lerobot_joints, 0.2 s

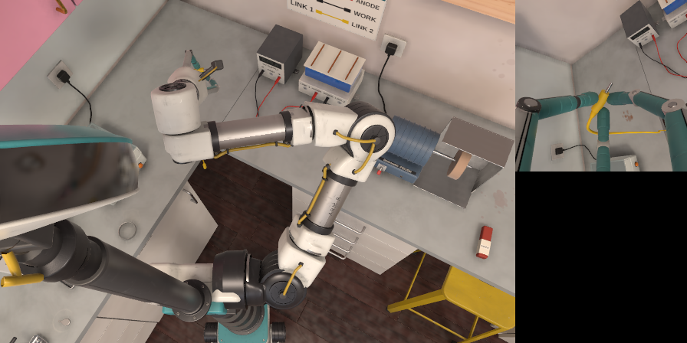R joints 131 31 -73 123 91 -101 -92, 495 -16 1506, 75 6 -66, -66 -5 -75, 11, tips 0 -10 200, 10 9 199, -10 9 200. Torso joints 451. Base. Camera -95 -224 2282, 38 8 -92, 0 -100 -8
{"j1.pos": 130.7, "j2.pos": 31.1, "j3.pos": -73.4, "j4.pos": 123.1, "j5.pos": 90.5, "j6.pos": -101.1, "j7.pos": -92.2, "grip.pos": 7, "thumb_x.pos": 0.0, "thumb_y.pos": -10.0, "thumb_z.pos": 200.4, "index_x.pos": 9.9, "index_y.pos": 8.7, "index_z.pos": 199.5, "middle_x.pos": -9.6, "middle_y.pos": 9.1, "middle_z.pos": 199.7, "t1.pos": 451.1, "forward.pos": 0.0, "left.pos": 0.0, "turn_left.pos": 0.0}

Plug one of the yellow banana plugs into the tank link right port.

{"j1.pos": 130.9, "j2.pos": 31.2, "j3.pos": -73.1, "j4.pos": 122.9, "j5.pos": 90.0, "j6.pos": -100.9, "j7.pos": -92.8, "grip.pos": 0, "thumb_x.pos": 0.0, "thumb_y.pos": 8.5, "thumb_z.pos": 194.0, "index_x.pos": 9.7, "index_y.pos": -3.1, "index_z.pos": 197.4, "middle_x.pos": -9.4, "middle_y.pos": -3.3, "middle_z.pos": 197.8, "t1.pos": 451.1, "forward.pos": 0.1, "left.pos": 0.2, "turn_left.pos": 0.0}
